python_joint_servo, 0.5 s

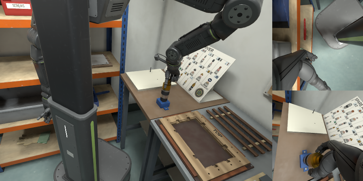R joints 41 84 -106 129 9 -43 81, 231 -315 929, -31 -3 -95, 95 8 -31, 50, tips 13 8 105, 20 71 105, 6 71 105, -8 33 55, -18 33 50. L joints -25 9 -8 31 10 -25 11, -111 273 625, -81 -5 -58, -56 -18 81, 81, tips 13 10 103, 18 -89 104, 3 -90 105, -11 -90 102, -24 -88 86. Torso joints 927. Base. Camera -521 -512 1375, 75 37 -55, 49 -87 9
right.servo_j([0.718, 1.467, -1.856, 2.249, 0.151, -0.753, 1.406])
right.gripper.move(0.050)
right.move_thumb(0.013, 0.008, 0.105)
right.move_index(0.020, 0.071, 0.105)
right.move_middle(0.006, 0.071, 0.105)
right.move_ring(-0.008, 0.033, 0.055)
right.move_little(-0.018, 0.033, 0.050)
left.servo_j([-0.429, 0.156, -0.143, 0.549, 0.171, -0.430, 0.183])
left.gripper.move(0.081)
left.move_thumb(0.013, 0.010, 0.103)
left.move_index(0.018, -0.089, 0.104)
left.move_middle(0.003, -0.090, 0.105)
left.move_ring(-0.011, -0.090, 0.102)
left.move_little(-0.024, -0.088, 0.086)
torso.move(0.927)
base.move(0.000, 0.000, 0.000)

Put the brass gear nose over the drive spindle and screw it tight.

right.servo_j([0.923, 1.460, -1.950, 2.132, 1.035, -0.506, -0.533])
right.gripper.move(0.051)
right.move_index(0.019, 0.070, 0.105)
right.move_little(-0.018, 0.033, 0.049)
